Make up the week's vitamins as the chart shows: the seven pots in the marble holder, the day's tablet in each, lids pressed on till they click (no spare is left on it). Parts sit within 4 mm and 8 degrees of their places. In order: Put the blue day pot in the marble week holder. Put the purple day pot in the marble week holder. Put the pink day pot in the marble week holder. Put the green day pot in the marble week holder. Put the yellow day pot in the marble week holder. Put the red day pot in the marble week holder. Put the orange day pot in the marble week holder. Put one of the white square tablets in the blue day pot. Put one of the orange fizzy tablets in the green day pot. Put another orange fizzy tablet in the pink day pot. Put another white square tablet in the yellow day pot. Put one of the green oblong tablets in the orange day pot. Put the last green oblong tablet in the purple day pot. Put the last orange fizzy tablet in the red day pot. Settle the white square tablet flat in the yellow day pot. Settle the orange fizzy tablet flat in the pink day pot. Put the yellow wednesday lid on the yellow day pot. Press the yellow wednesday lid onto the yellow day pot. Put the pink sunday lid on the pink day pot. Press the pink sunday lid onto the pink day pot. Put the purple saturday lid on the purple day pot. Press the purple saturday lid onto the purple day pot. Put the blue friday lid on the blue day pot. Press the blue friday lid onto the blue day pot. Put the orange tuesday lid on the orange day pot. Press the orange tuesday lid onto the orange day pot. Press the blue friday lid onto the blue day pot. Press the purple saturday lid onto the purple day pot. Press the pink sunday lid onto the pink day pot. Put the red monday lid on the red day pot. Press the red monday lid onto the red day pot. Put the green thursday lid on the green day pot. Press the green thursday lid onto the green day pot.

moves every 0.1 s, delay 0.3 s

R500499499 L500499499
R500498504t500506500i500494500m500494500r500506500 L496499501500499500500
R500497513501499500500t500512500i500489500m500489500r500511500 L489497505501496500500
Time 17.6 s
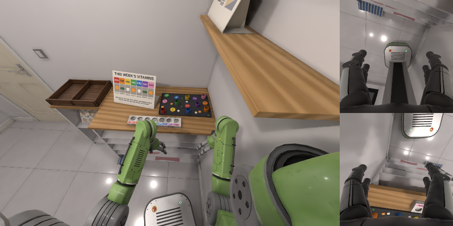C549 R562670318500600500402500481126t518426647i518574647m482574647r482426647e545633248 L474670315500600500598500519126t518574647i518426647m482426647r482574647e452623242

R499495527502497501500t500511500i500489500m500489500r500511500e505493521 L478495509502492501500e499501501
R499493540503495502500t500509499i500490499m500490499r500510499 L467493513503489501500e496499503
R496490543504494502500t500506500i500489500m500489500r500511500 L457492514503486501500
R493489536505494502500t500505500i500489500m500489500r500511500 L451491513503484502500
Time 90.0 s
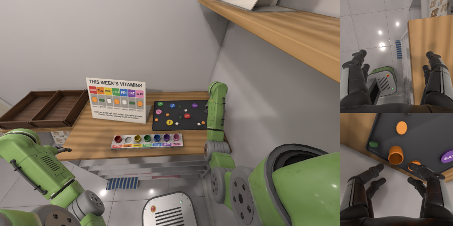C549 R578654380527594521437500577054t518465647i518535647m482535646r482465647e553630299 L360649291472596503510500599126t518574647i518426647m482426647r482574647e431622246

hold
R499499499
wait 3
R501510499
R502521500
R503526500
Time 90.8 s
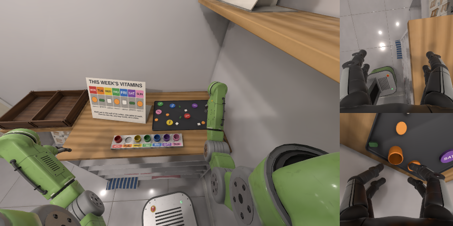C549 R578654380527594522437500577054t518465647i518535647m482535646r482465647e552630298 L360649291472596503510500599126t518574647i518426647m482426647r482574647e431622245

R504524501
R503516500
R501507500
R500502499
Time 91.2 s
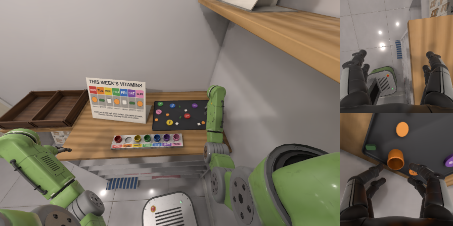C549 R579661381527594521437501577054t518465647i518535647m482535646r482465647e553632297 L360649291472596503510500599126t518574647i518426647m482426647r482574647e431622246

hold
hold
hold
Rt500506500i500494500m500495500r500506500
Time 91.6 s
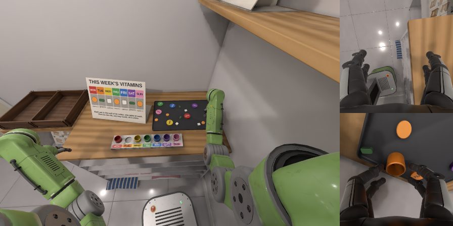C549 R580666381527594521437501577054t518465647i518535647m482535646r482465647e553634296 L360649291472596503510500599126t518574647i518426647m482426647r482574647e431622245

Rt500511500i500489500m500489500r500511500
Rt500504499i500495499m500495499r500505499
Rt500501500i500499500m500499500r500501500
Rt500501500i500499500m500497500r500503500
Rt500504500i500495500m500496500r500505500
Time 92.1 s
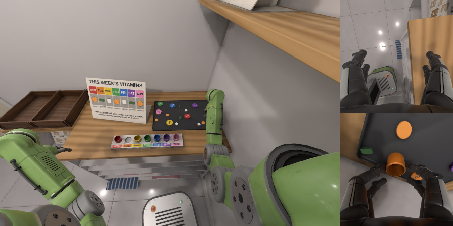C549 R579666381527594522437500577044t518470647i518531647m482531646r482470647e553634296 L360649291472596503510500599126t518574647i518426647m482426647r482574647e431622245

Rt500508498i500489498m500490498r500511498
Rt500501500i500499500m500498500r500501500
Rt500504499i500495499m500498500r500502500
Rt500508498i500489497m500494498r500506498
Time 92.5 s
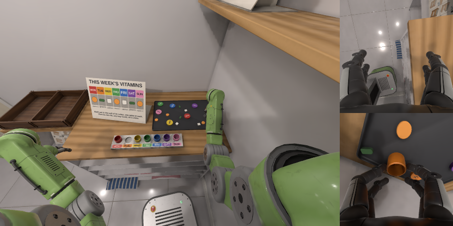C549 R579666381527594522437500577040t518473647i518528647m482526646r482475646e553634296 L360649291472596503510500599126t518574647i518426647m482426647r482574647e431622245

Rt500512497i500484495m500488496r500512496
Rt500511497
R501497499t500512497i500484496r500507498
R501493499t500510498i500486497m500500501r500501501
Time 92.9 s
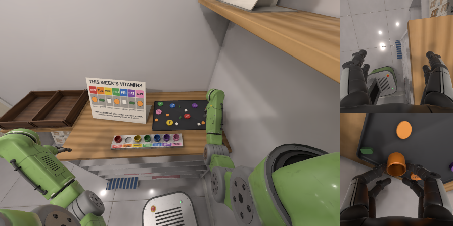C549 R579666381527594522437500577037t518474646i518527646m482519645r482482645e553634296 L360649291472596503510500599126t518574647i518426647m482426647r482574647e431622245

R500487499t500508498i500489498m500504502r500497502
R500481499t500506498i500491498m500506502r500494502
R500476499500499500500t500504499i500493499m500507502r500493502
R499470499500496500500i500494499m500506502r500493502
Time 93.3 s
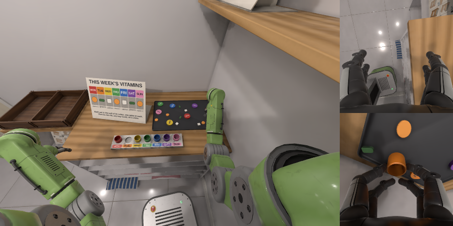C549 R580664381527594522437500577036t518475647i518527647m482512643r482489643e553634296 L360649291472596503510500599126t518574647i518426647m482426647r482574647e431622245

R491471497500490500500t500503499i500495499m500505501
R478476494500483500500m500503501
R465485490500479500500t500504499i500494499m500501500
R454493487499477500500t500507499i500490498m500496500r500503499
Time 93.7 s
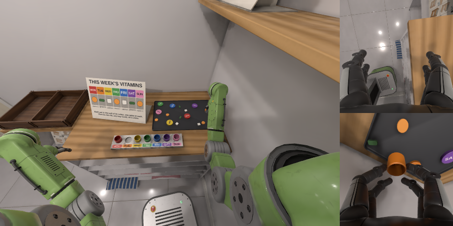C549 R579654381526594523433500574038t518474647i518528647m482519645r482482645e553630298 L360649291472596503510500599126t518574647i518426647m482426647r482574647e431622245

R449498485499476500500t500508498i500488497m500494498r500506498
R446499485500475501500t500508498
R446500484500475501500t500507498i500490497m500499499r500501499
R446501484499475501500t500505499i500493498m500503501r500497501
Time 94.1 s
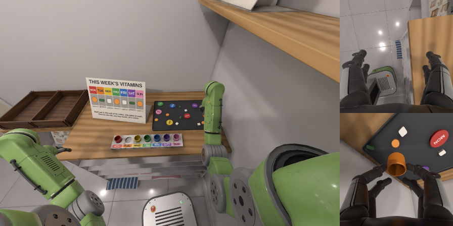C549 R563648377518594530414501551037t518474647i518527647m482519645r482482645e549631294 L360649291472596503510500599126t518574647i518426647m482426647r482574647e431622246

R446500484499475500500t500504499i500494499m500505502r500495502
R446500484500475500500t500503499i500495499r500495502
R447500483500476501500m500503501
R447500483500476501500i500495499
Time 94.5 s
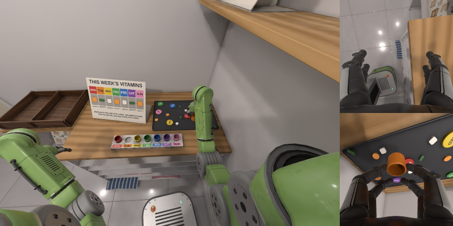C549 R540648371506594534401500517037t518474647i518527647m482518644r482484645e543633287 L360649291472596503510500599126t518574647i518426647m482426647r482574647e431622246

R447499483499476501500t500505499i500493499m500499500r500501500
R447499483499475501500t500506499i500491498m500497499r500503499
R448500483500475501500i500490498m500496499r500504499
R448500483500475501500i500491498m500498499r500502499
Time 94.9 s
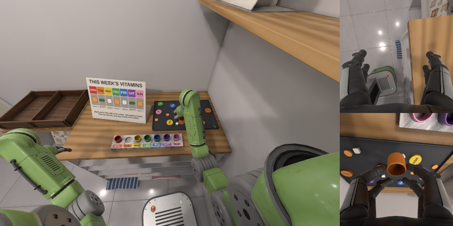C549 R517648364494594534402501481038t518474647i518528647m482521646r482480646e538634283 L360649291472596503510500599126t518574647i518426647m482426647r482574647e431622246

R448500482500476501500i500493498m500501500r500500499
R447499482500476501500t500504499i500495499m500503501r500497501
R448499482500476501500m500504501
R448499482500475501500t500503499i500496499r500497501
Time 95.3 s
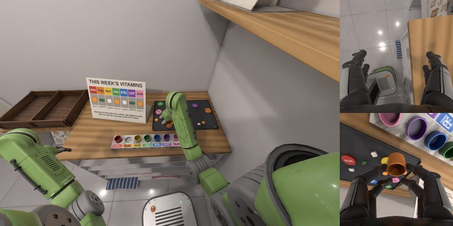C549 R494648357483594529415500448037t518474647i518527647m482518645r482483645e532634282 L360649291472596503510500599126t518574647i518426647m482426647r482574647e431622246

R448499482500475501500
R448499482500475501500i500495499
R448499481500475501500t500505498i500492498m500498499r500502499
R449499481500475501500t500507498i500490498m500495499r500505499
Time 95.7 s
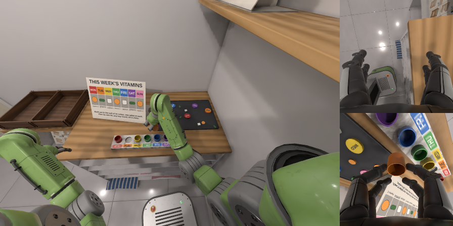C549 R471649350473594521438500421038t518474647i518528647m482521646r482480646e525632283 L360649291472596503510500599126t518574647i518426647m482426647r482574647e432622246

R450499481500476501500t500508498i500489497m500494498r500506498
R452501482500477501500t500509498i500487497m500494499r500506498
R458505485500479501500t500508498i500488497m500497499r500503499
R466509488500482501500t500507498i500490497m500500501r500499500
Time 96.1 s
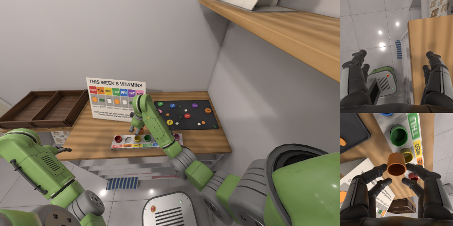C549 R449649342468594510471500404037t518474646i518527647m482519645r482482645e515628285 L360649291472596503510500599126t518574647i518426647m482426647r482574647e432622246

R478509492500488501500t500505499i500492498m500503501r500497501
R490505495501494501500t500504499i500493498m500505501r500495501
R498502498501498501500t500503499i500495499m500505501r500495501
R500500499500499501500m500504501r500496501
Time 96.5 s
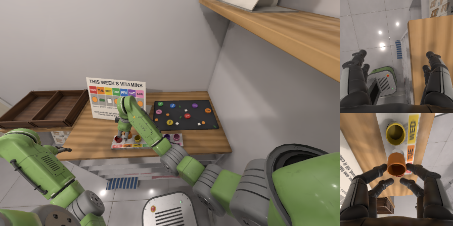C549 R432652335467594500499499400037t518474647i518527647m482516645r482485644e506623288 L360649291472596503510500599126t518574647i518426647m482426647r482574647e432622246

R500500500500499501500t500505499i500493499m500499500r500500501
Rt500508498i500488497m500495498r500505499
Rt500510498i500486497m500492498r500508498
Rt500509498i500487497m500495499r500505498
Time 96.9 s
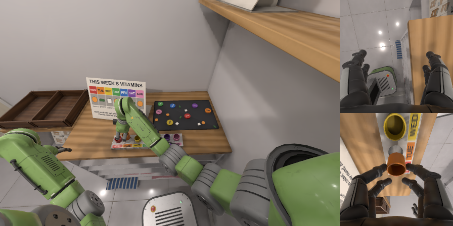C549 R430653335466594499503500400038t518474647i518527647m482521646r482480645e504623288 L360649291472596503510500599126t518574647i518426647m482426647r482574647e432622246

Rt500507498i500489498m500499500r500501500
Rt500506498i500492498m500504501r500496501
Rt500504499i500493499m500506502r500495502
Ri500495498m500506501r500494501
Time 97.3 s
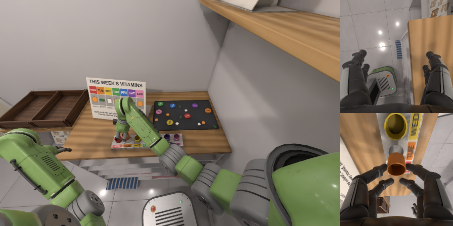C549 R430653335466594499503500400037t518474647i518527647m482514644r482487644e504623288 L360649291472596503510500599126t518574647i518426647m482426647r482574647e432622246

Rt500503499i500495499m500505501
R502499499i500496499r500497501
Rt500505499i500492499m500499500r500501500
Rt500509498i500488497m500493498r500506498
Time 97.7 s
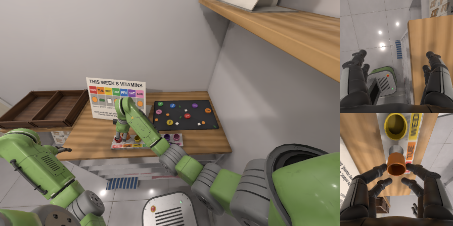C549 R430653335466594499503500400038t518474647i518528647m482520645r482481645e504623288 L360649291472596503510500599126t518574647i518426647m482426647r482574647e432622246

Rt500510497i500485496m500491497r500509497
Ri500486496m500494498r500506498
R502500499t500507498i500490497m500500501r500500501
R502509499t500505499i500492498m500504502r500496502
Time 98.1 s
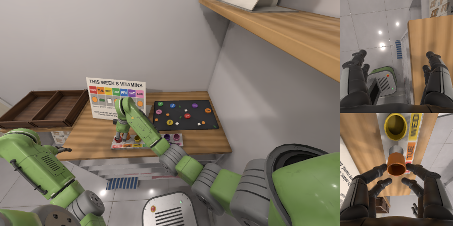C549 R430653335466594499503500400037t518474647i518527647m482518645r482483645e505623288 L360649291472596503510500599126t518574647i518426647m482426647r482574647e432622246

R502518500t500504499i500493499m500506502r500494502
R502522500t500503499i500494499m500505501r500495501
R502519499i500495499m500504501r500496501
R502515499
